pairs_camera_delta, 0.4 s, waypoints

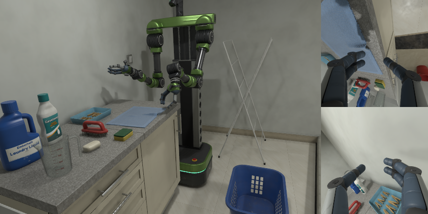R -364 -282 1638, -92 -3 -39, -38 27 88, 41, tips 0 -30 145, 12 29 147, -12 29 147. L 37 -19 1459, -42 88 21, 65 46 -60, 41, tips 0 29 145, 12 -29 147, -12 -29 147. Camera 1372, -7 -95 -30

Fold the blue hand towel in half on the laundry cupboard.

R: position x=+28 y=+128 z=-13 rotation rx=+25.7 ry=-0.3 rz=-34.1 grip=+1 thumb thumb_x=+0 thumb_y=-1 thumb_z=+0 index index_x=+0 index_y=+0 index_z=+0 middle middle_x=+0 middle_y=+0 middle_z=+0 | L: position x=-11 y=-27 z=+55 rotation rx=-6.5 ry=+30.2 rz=-2.7 grip=+1 thumb thumb_x=+0 thumb_y=+1 thumb_z=+0 index index_x=+0 index_y=+0 index_z=+0 middle middle_x=+0 middle_y=+0 middle_z=+0
